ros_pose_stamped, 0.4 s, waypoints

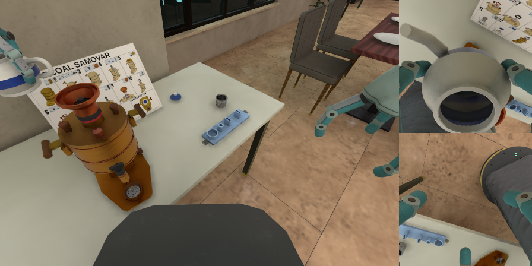R 316 -307 308, 0 0 -100, -55 84 0, 108, tips 0 -62 147, 54 31 147, -54 31 147. L 465 402 374, 0 0 -100, 99 16 0, 96, tips 0 57 147, 47 -28 146, -49 -28 147. Base. Camera 104 -1 570, 67 -1 -74, -2 -100 0
right_pose: {position: {x: 0.3162, y: -0.3069, z: 0.3081}, orientation: {x: -0.287, y: 0.958, z: -0.001, w: 0.000}}
right_gripper: {position: 0.1082}
right_thumb: {thumb_x: 0.0000, thumb_y: -0.0621, thumb_z: 0.1468}
right_index: {index_x: 0.0538, index_y: 0.0308, index_z: 0.1469}
right_middle: {middle_x: -0.0540, middle_y: 0.0310, middle_z: 0.1470}
left_pose: {position: {x: 0.4652, y: 0.4022, z: 0.3737}, orientation: {x: 0.647, y: 0.762, z: 0.000, w: 0.002}}
left_gripper: {position: 0.0963}
left_thumb: {thumb_x: 0.0000, thumb_y: 0.0574, thumb_z: 0.1466}
left_index: {index_x: 0.0472, index_y: -0.0278, index_z: 0.1465}
left_middle: {middle_x: -0.0490, middle_y: -0.0276, middle_z: 0.1465}
base: {forward: 0.0000, left: 0.0000, turn_left: 0.000}

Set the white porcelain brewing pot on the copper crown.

right_pose: {position: {x: 0.3159, y: -0.3069, z: 0.3080}, orientation: {x: -0.287, y: 0.958, z: -0.002, w: 0.000}}
right_gripper: {position: 0.1093}
right_thumb: {thumb_x: 0.0000, thumb_y: -0.0626, thumb_z: 0.1467}
right_index: {index_x: 0.0546, index_y: 0.0310, index_z: 0.1468}
right_middle: {middle_x: -0.0542, middle_y: 0.0312, middle_z: 0.1470}
left_pose: {position: {x: 0.4635, y: 0.3122, z: 0.3937}, orientation: {x: 0.516, y: 0.857, z: 0.002, w: 0.001}}
left_gripper: {position: 0.0815}
left_thumb: {thumb_x: 0.0000, thumb_y: 0.0340, thumb_z: 0.1440}
left_index: {index_x: 0.0182, index_y: -0.0108, index_z: 0.1405}
left_middle: {middle_x: -0.0189, middle_y: -0.0097, middle_z: 0.1406}
base: {forward: 0.0000, left: 0.0000, turn_left: -0.001}
